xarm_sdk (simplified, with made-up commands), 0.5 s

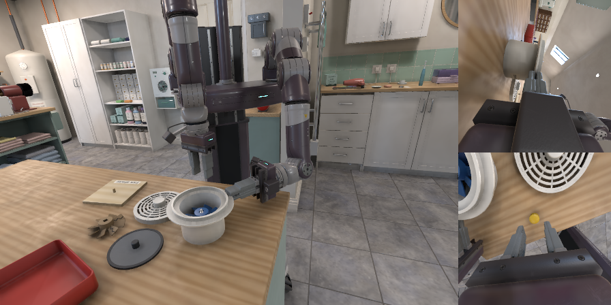R 323 -224 76, 1 0 -100, -83 -56 -1, 39. L 471 -184 72, 17 -98 -2, 1 -2 100, 4. Base. Camera 940 -335 374, -89 29 -36, 33 94 -7
right.set_servo_cartesian([322.7, -224.2, 76.4, -179.6, -0.2, -56.3])
right.set_gripper_position(355)
left.set_servo_cartesian([470.9, -183.9, 72.2, 91.3, 0.1, 9.9])
left.set_gripper_position(34)
base.move(0.0, 0.0, 0.0)

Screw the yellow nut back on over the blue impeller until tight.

right.set_servo_cartesian([323.5, -224.0, 66.6, -179.6, -0.2, -56.4])
left.set_servo_cartesian([470.9, -183.8, 71.4, 91.9, 0.6, 10.1])
left.set_gripper_position(3)
